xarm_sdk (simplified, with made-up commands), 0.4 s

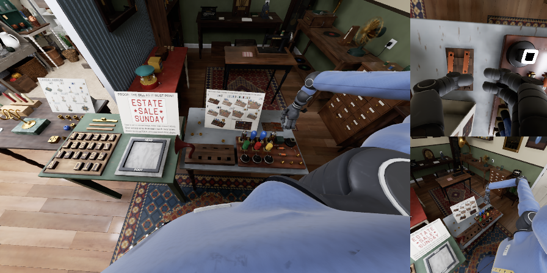R 542 -805 103, -1 1 -100, -92 39 1, 18, tips 0 -22 159, 15 19 160, -15 19 160. Base. Head -20 54. Camera 122 -36 883, 55 -19 -82, -34 -94 -1
arm.set_servo_cartesian([541.8, -805.3, 103.2, 179.6, 0.2, -113.1])
arm.set_gripper_position(100)
arm.move_thumb(0.0, -21.6, 158.9)
arm.move_index(15.2, 18.8, 160.2)
arm.move_middle(-15.2, 18.9, 160.3)
base.move(0.0, 0.0, 0.0)
head.move(-20.1, 54.4)

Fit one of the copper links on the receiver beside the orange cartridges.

arm.set_servo_cartesian([571.4, -825.6, 85.5, 180.1, 0.1, -112.7])
arm.set_gripper_position(88)
arm.move_thumb(0.0, -20.2, 158.3)
arm.move_index(15.2, 18.5, 160.2)
arm.move_middle(-15.2, 18.5, 160.3)
